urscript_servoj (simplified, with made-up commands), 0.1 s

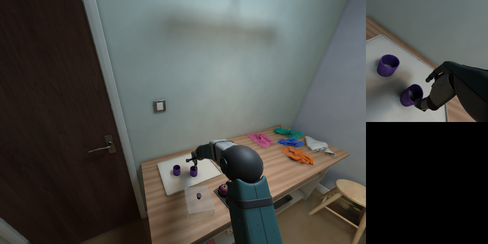R joints -10 33 98 11 0, 674 126 885, 2 0 -100, 98 18 2, 34, tips 15 13 124, 15 81 125, 6 44 74. Torso joints 547. Base. Camera 32 177 1530, 90 4 -44, 4 -100 0
servoj([-0.1785, 0.5790, 1.7028, 0.1975, 0.0000])
rq_move(164)
set_thumb([0.015, 0.013, 0.124])
set_index([0.015, 0.081, 0.125])
set_middle([0.006, 0.044, 0.074])
set_torso([0.547])
set_base([0.000, 0.000, 0.0000])

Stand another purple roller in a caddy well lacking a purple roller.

servoj([-0.1789, 0.5883, 1.7044, 0.1866, 0.0004])
rq_move(151)
set_thumb([0.015, 0.008, 0.124])
set_index([0.015, 0.086, 0.125])
set_middle([0.006, 0.044, 0.073])
set_base([0.000, 0.000, -0.0001])
